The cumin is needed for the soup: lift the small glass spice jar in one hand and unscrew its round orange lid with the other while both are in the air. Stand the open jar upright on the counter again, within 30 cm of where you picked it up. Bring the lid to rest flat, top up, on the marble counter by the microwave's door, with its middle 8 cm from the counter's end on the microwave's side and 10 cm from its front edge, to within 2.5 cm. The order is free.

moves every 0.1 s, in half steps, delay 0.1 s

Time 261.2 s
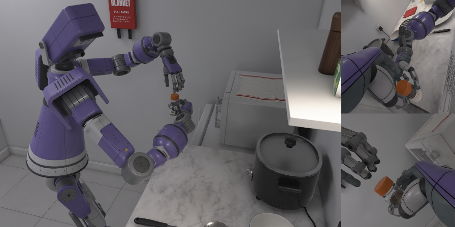C529 R503661563439518577578500563036t516522624i523573625m506574625r490543556e468667452 L501640564500600500453500588056t515488625i521418625m504418625r488417622e437630615

hold
hold
hold
R503498500500502497500 L500512500t500498500i500501500r500503500
R503498500499502496500 L501526502t500491499i500505500m500503500
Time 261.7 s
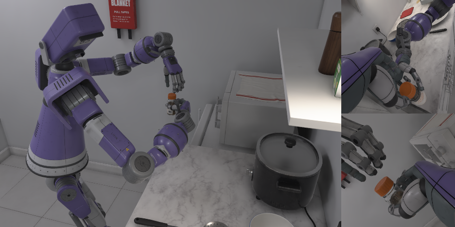C529 R501661563437518575577500564036t516522624i523573625m506574625r490543556e469667453 L501640564500600500453500589056t515488625i521418625m504418625r488417622e437630615

R502498499499500493500 L500538503t500497500i500502500m500502500r500502500
R502498499499500493500 L500540503t500493500i500504500m500503500r500501500
R503500500499500496500 L501536502t500503500i501500500m500501500
L501526502i501500500
R500500500 L500514500i500499500
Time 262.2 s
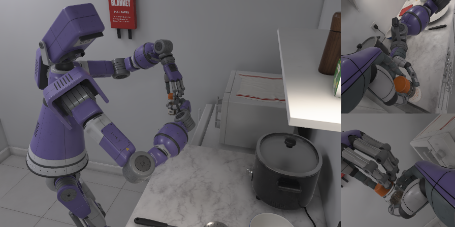C529 R502661563438522575577497564036t516522624i523573625m506574625r490543556e469667453 L501649564500600500453500588047t515483624i521421625m504420625r488420622e436635616

hold
hold
Lt500497500i500503500m500503500r500503500
Lt500495500i500505500m500505500r500505500
Lt500495500i500505500m500505500r500505500
Lt500496500i500505500m500505500r500505500
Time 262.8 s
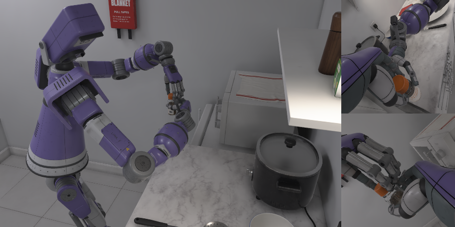C529 R502661563438522575577497564036t516522624i523573625m506574625r490543556e469667453 L501650564500600500453500588044t515483624i521424625m504424625r488423622e435636616

Lt500496500i500505500m500505500r500505500
R500498500 Li500505500m500505500r500505500
Rt501527492m500487496 Lt500496500i500506500m500505500r500505500
Lt500499500i500501500m500501500r500506500
Lt501489498i499506499m500502499
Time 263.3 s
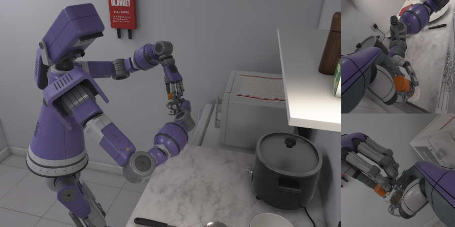C529 R502661563438522575577497564036t515522624i523573625m506574625r490543556e469667453 L501650564500600500453500588035t515479624i521430626m504430626r488431622e435636616

Lt502478495i499511497m500505498
Lt502472491i499516495m500508497
Lt501478493i500515495
Lt501482495i500514496r500502500
hold
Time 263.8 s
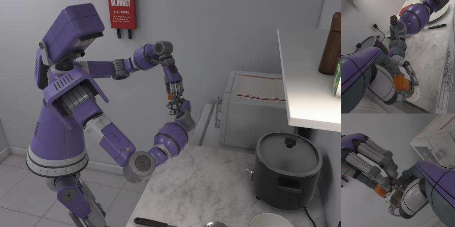C529 R502661563438522575577497564036t515522624i523573625m506574625r490543556e469667453 L501650564500600500453500588031t516476624i521430625m504429625r488435622e435636616

Li499514497
hold
hold
hold
R498500501
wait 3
Rt505541483i498479494m499479492 Lt501471490i499520494m501511497
Rt508553471i497471490m499473488 Lt503461484i499526491m501514496
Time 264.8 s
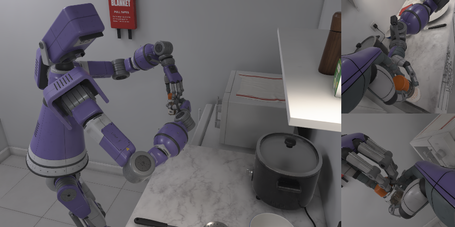C529 R502661563438522575577497564036t515522624i524573625m506574625r490543556e469667453 L501650564500600500453500588032t516476624i522430626m504430625r488437622e435636616

Rt508554470m499472487 Lt503460483m501514495
Rt508555469i497469489m499471487 L500500500500498500500t504460483i498527491m501515495r500501500
L500500500500486500500t505455479i497529489m500517494
Rt508555468 L500500500500470500500t507451474i497532486m500519493
L500498500500456500500t509449471i496533485m500520492e486502520
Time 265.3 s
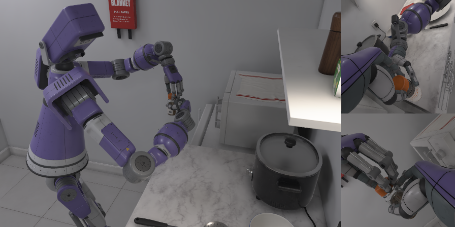C529 R502661563438522576577497564035t516522624i522572625m501571624r490543556e469667453 L501650564500600500450499586030t513476624i524431626m504430626r488437622e435637617

L500498500500446500500t512447469i497534484m501521491
R499500498 L501498502500440500500i499534485m502522491
L500498500500440500500t518448469m501523490
Rt504555468i498468488 L500500503500440500500
Rt503553469i498468488 L500500503502440499500t523448469
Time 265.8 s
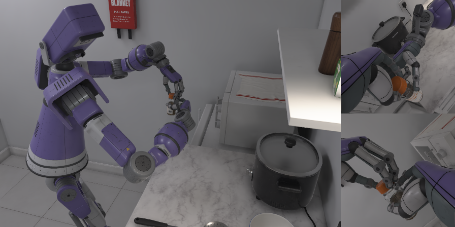C529 R502661563437521575576497565033t518524624i522573625m500571625r490543556e469667453 L501650564500600499417500556028t503474622i523434625m505428626r488437622e432637620

L500500506503438500500
Rt503551470i498468488m505471486 L500500506503438503500t524448468
L498500507503436503500
Rt502547472m504476488 L494502505503436503500t518449469i497536484e518472484
L494502505504426505500i497539483m501525489e521440487
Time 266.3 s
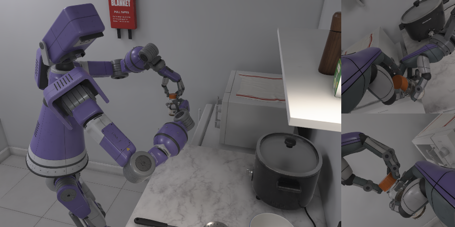C529 R500662564436522574575498566021t517530622i520568624m503566624r490543557e469667453 L502650563501600498400501507029t512472623i523429626m504428626r488437622e434637618

L495500507502414506500e527412479
L495502507502398506500t519451470i495539482m501527488e534398460
L495502510504384505500e537394439
Rt500546473 L494500511504376505500e537394418
Rt506547471i501476490m505482488 L494498511504374505500t525452470m499529487r500502499e532406406
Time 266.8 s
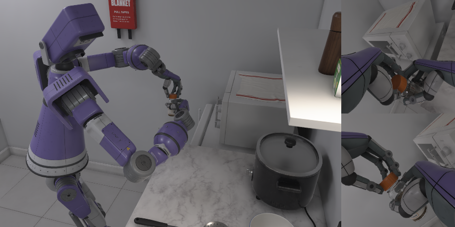C529 R499662564435523573574497567019t517530622i519566624m500562624r490544556e470667454 L502650563501600498422499437027t504470622i526432626m506426627r488436622e441616610

L494500508505376503500t515451470i496541480m500525488e526426398
L495500507505380503500t498452472m500515493e519438394
Rt505545473m500480488 L497496505504400502500t486454475i500538482m500507497e510452407
L497494505503420500500t479455476m500501500e505468424
L497496505502454499500t478454475
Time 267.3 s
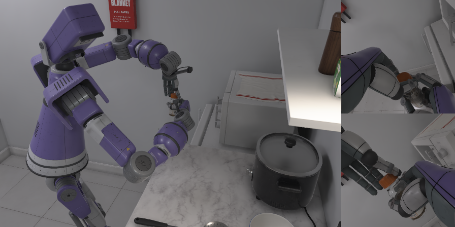C529 R501662564437523574576497565018t521532622i521566624m507563624r490544555e469667453 L501650563500600499513499401015t545469619i518433625m504445620r488438621e447598586

L498496507502480499500t478453474
L497500508t478452472
L497500508t478451471m501504499
R500498500500500500500 L497500508501498502500
R502498499
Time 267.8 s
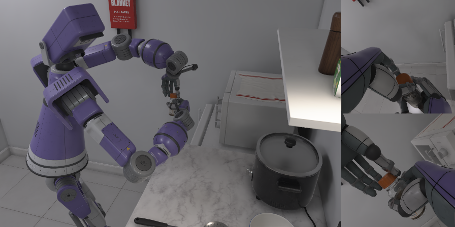C529 R500662564437523574576497565018t521531622i522566624m509563624r490544555e469667453 L502649563501600499532499405022t536473622i520432626m503440622r488438621e447597580

Lt486448469i499537482m502510495
Lt491448470m502514494
Ri498477491m496480487
Lt500448471i497535483m502518492
hold
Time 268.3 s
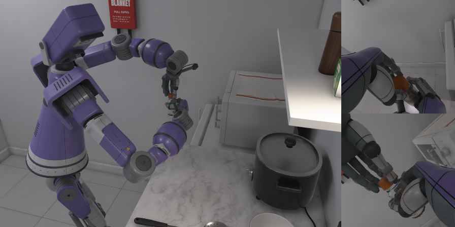C529 R499662565437524574575496566018t519531622i522565623m509563624r490544556e469667453 L502649564502600499533498406029t511475623i523432626m503431626r488438621e447597580

Rt505547472i498479492
Rt503534485i499486496m497485492r500499500 Lt514452477i495527487
Rt501509497i499497499m499497498r500500501 Lt518459483i495521490m499518493
Rt500500499i499501500m500501500 Lt520463488i495517493m499516494
Rt501501499i499501500m501501500 Lt520466489i495515493m499515494
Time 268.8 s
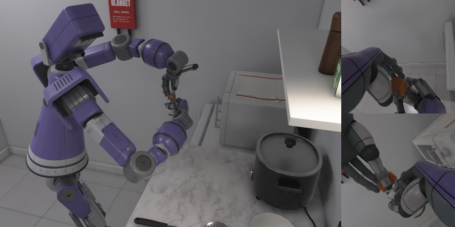C529 R499662565437525574575496566021t518528623i523564624m509563624r490544556e469667453 L502650564502600499533499406025t499474621i525438624m506430626r488438621e447597580

Rt502502499i500502499m500501499 Lt519467490i497516494m500514495r500503499
Rt501501500i500502500m500501499r500500499 Lt517467490i497515494m500512495
Rt500495500i500507500m499506499r500499501 Lt513468490
Rt498487501i500515501m499513499r500497505 Lt510469490m501510496r500502500
Rt497481501i500521500m497517499r500497507 Lt506470491m501509497r500501500
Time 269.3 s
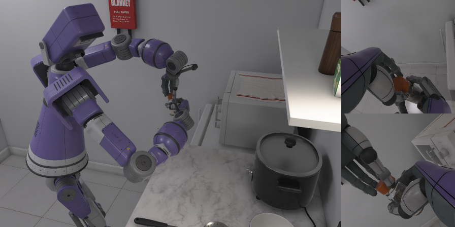C529 R500662565437523574576497565031t519524623i523571624m509570625r490544556e470667453 L501650564501600499533499405030t513478624i522433625m504432625r488441620e447597581

Rt497486501i500514501r500498507 Lt503470491r500499500
Rt498495500i500503500m498504500 Li498519494m501508497r500497501
Rt499501501i501495501m500498501r500500503 Lt501471491r500498501
Rt500503500i501495500m500497501 Lt502471491r500501500
Lr500501500
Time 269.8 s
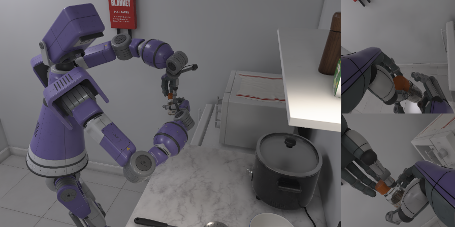C529 R501662564437523574576497565062t515508624i523586625m506585625r490541565e470667453 L501650564501600500533500405030t516477624i522431625m504432625r487439621e447597581

Rt500501500i500499500 Li498519494
hold
Lr500498500
L499500498500508500500
R505500496501502504500 L499500498500532500500
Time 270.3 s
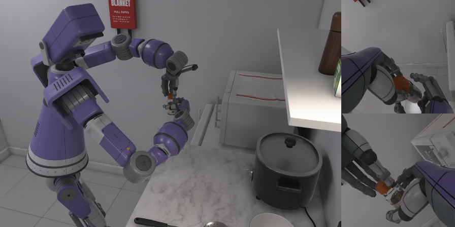C529 R501662564437523574576497565058t515510624i524584626m506583625r490541566e470667453 L501650564501600500533500405030t516477624i522431625m504432625r487440621e447597581

R506500495504502507500 L500500500502560499500r500502499e489492549
R503500495504502507500 L500498500502586499500e483496575
R500500500502500506500 L500498500500600497500
R498500501500500503500 L498498501500606497500
L499496498499612496500e453484596
